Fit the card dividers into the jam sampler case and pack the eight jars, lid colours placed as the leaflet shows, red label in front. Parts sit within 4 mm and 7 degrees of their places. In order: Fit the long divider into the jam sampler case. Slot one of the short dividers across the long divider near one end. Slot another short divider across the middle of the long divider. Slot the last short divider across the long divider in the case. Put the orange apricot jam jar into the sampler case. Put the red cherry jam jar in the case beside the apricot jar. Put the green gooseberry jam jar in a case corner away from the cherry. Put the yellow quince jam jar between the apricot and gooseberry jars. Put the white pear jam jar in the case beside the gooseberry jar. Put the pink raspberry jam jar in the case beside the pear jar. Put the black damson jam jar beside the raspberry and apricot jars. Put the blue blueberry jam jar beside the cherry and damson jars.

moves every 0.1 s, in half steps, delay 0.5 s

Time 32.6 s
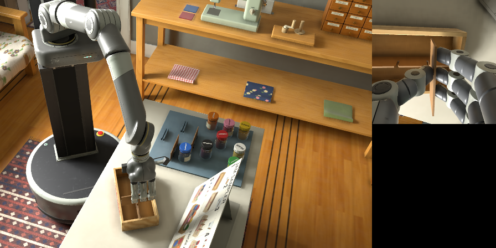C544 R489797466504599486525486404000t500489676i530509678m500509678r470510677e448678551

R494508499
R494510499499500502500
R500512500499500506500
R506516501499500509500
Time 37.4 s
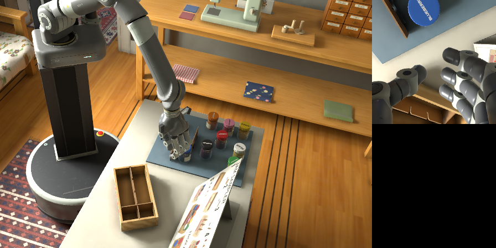C544 R519790523510599491575486435020t500477676i530520678m500520678r470520678e456656578

R547508587500472500500
R544514581502474501500
R535524559503482499500
R520532533501490498500
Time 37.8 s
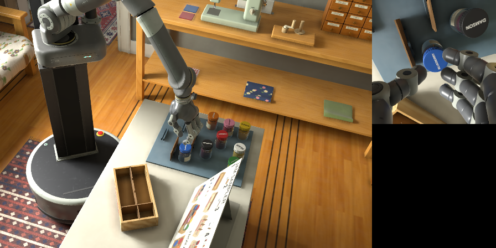C544 R530790543512599493587486453020t500477676i530520678m500520678r470520678e460655587

R507524516
hold
R500502500500500500500
hold
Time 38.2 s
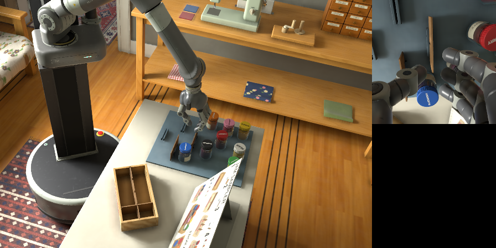C544 R540792562513599496595487471020t500477676i530520678m500520678r470520678e464658592

hold
R498522499
R498546499
R501558498
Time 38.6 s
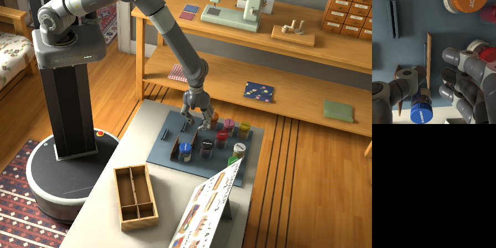C544 R542795565513599496596486474020t500477676i530520678m500520678r470520678e466660593

R501560498
R498554499
R498546499499498497500
R498526499
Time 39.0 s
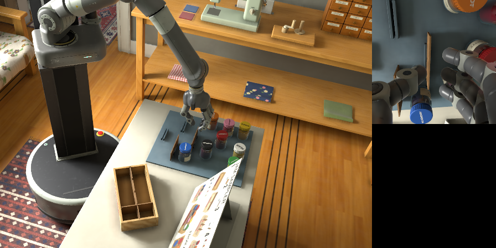C544 R541799565513599496596487474020t500477676i530520678m500520678r470520678e467663592

R498510499
hold
hold
Rt500506500i500495500m500494500r500496501
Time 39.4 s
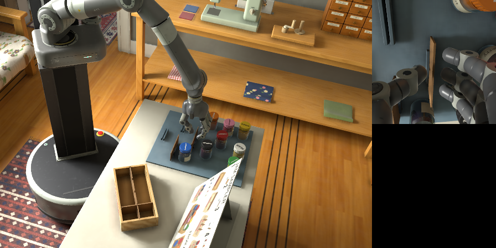C544 R542811565513599497596487474020t500477676i530520678m500520678r470520678e471670590

hold
Ri500495500m500494500r500495500
Rt500506500i500495500m500494500r500494500
Rt500506500i500495500m500494500r500494500
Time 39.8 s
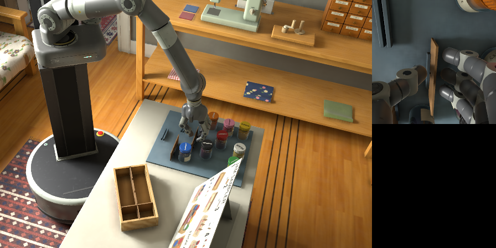C544 R541813565514599497596486475020t500477676i530520678m500520678r470520678e471671590

Rt500506500i500495500m500494500r500494500
Rt500506500i500495500m500495500r500494500
Rt500501499i500499499m500498499r500499499
Rt500508496i500497498m500495497r500496498
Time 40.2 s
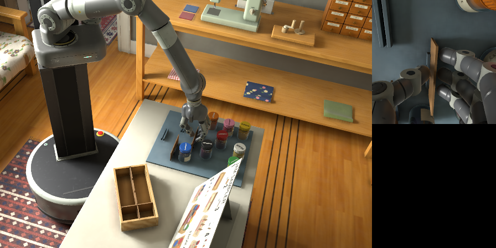C544 R541813565514599497596486475007t500483676i530515678m500514678r470515678e471671590

Rt500515493i500494497m500492496r500493497
Rt500520490i500491496m500489495r500491496
hold
R500492500i500491496m500489495r500491496
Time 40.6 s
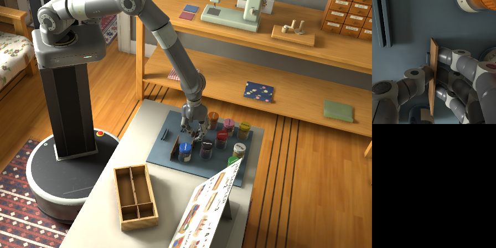C544 R542813565514599496596486475000t500487677i530511679m500510679r470510679e471671590

R500474500t500518491
R500452500
R500432500
R490420494500504500500
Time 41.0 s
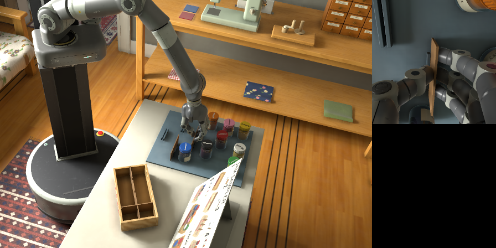C544 R541813565514599497596486475000t500489676i530510677m500509678r470509678e471671590

R473416483500510500500
R452430468501518503500
R431460451501526503500
R420486435502530501500
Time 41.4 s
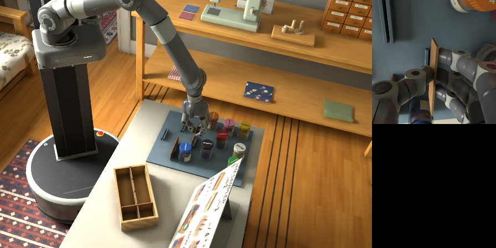C544 R542803565514599496596485475000t500489676i530510677m500509678r470509678e468664591

R419494425502532501500
R426496422500532500500
R433500417500532500500
R437502415501532503500
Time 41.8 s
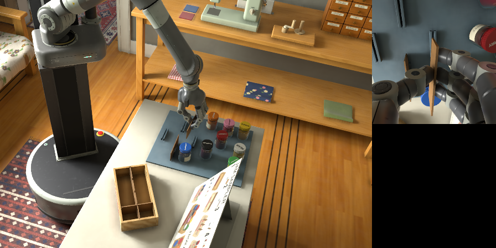C544 R532788558513599494591486462000t500489676i530510677m500509678r470509678e459651592

R439504409501534503500e489502477
R443508409500532500500e491508473
R446510408500530500500
R447510407499532502500
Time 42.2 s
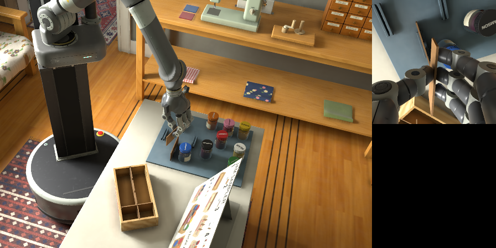C544 R515786540512599492579485441000t500489676i530510677m500509678r470509678e452647585

R451510404497532501500
R453512404498530499500
R453514404500530500500
R453514404500530500500
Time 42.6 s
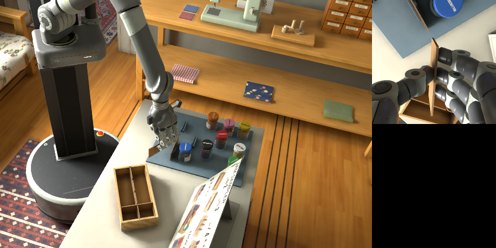C544 R503787519509599490562486423000t500489676i530510677m500509678r470509678e450650578

R456514407498530499500
R465522427497524501500
R481538458498514499500
R493536484
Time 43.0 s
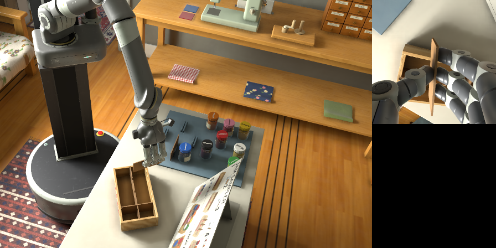C544 R492790497506599488542487410000t500489676i530510677m500509678r470509678e449656568

R498518496
hold
hold
hold
